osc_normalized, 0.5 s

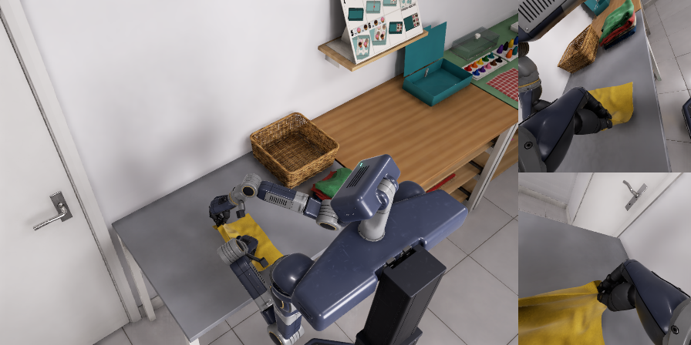R 605 124 908, 2 3 -100, 64 77 4, 0, tips 15 40 124, 23 50 126, 4 48 125, -13 47 121, -28 49 109. L 407 128 908, 6 0 -100, -50 87 -3, 0, tips 15 -40 126, 20 -52 126, 3 -50 127, -12 -47 122, -28 -49 109. Base. Camera -398 676 2389, 55 -41 -73, -60 -80 0

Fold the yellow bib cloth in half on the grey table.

[0.003, -0.014, -0.006, 0.075, 0.000, 0.000, 1.00, 0.000, 0.000, 0.000, 0.000, 0.000, 0.000, 0.000, 0.000, 0.000, 0.000, 0.000, 0.000, 0.000, 0.000, 0.000, 0.003, -0.016, -0.007, 0.088, -0.003, -0.001, 1.00, 0.000, 0.000, 0.000, 0.000, 0.000, 0.000, 0.000, 0.000, 0.000, 0.000, 0.000, 0.000, 0.000, 0.000, 0.000, 0.000, 0.000, 0.000]
